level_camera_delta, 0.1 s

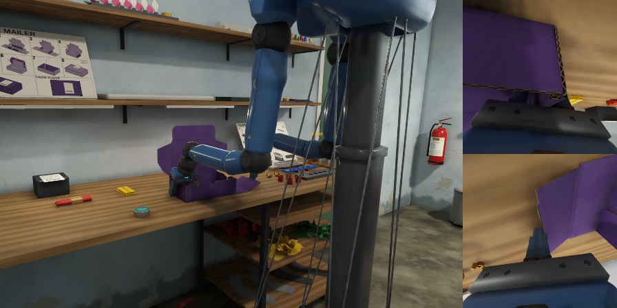R 109 395 1536, -30 94 14, -82 -18 -55, 0. L -223 399 1311, -35 85 39, -81 -7 -58, 38. Base. Camera 424, 0 17 98, 100 -2 0

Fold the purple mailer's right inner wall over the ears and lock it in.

R483472489499501514501 L500507500501500501500 B500500500
